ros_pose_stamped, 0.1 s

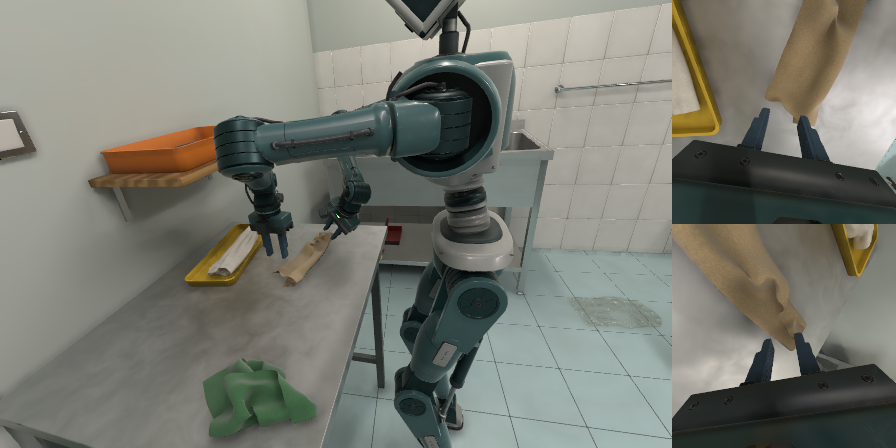R 370 -113 870, 56 -31 -77, 67 -38 64, 30. L 468 84 902, 0 0 -100, -99 15 0, 40. Base. Camera 66 767 1330, 28 -86 -42, -96 -26 -10
right_pose: {position: {x: 0.3696, y: -0.1129, z: 0.8696}, orientation: {x: 0.812, y: 0.474, z: 0.174, w: 0.293}}
right_gripper: {position: 0.0297}
left_pose: {position: {x: 0.4677, y: 0.0839, z: 0.9020}, orientation: {x: -0.650, y: 0.760, z: -0.002, w: 0.000}}
left_gripper: {position: 0.0397}
base: {forward: 0.0000, left: 0.0000, turn_left: 0.000}

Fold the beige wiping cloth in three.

right_pose: {position: {x: 0.3763, y: -0.1172, z: 0.8616}, orientation: {x: 0.802, y: 0.468, z: 0.187, w: 0.320}}
left_pose: {position: {x: 0.4678, y: 0.0841, z: 0.9018}, orientation: {x: -0.650, y: 0.760, z: -0.002, w: 0.000}}
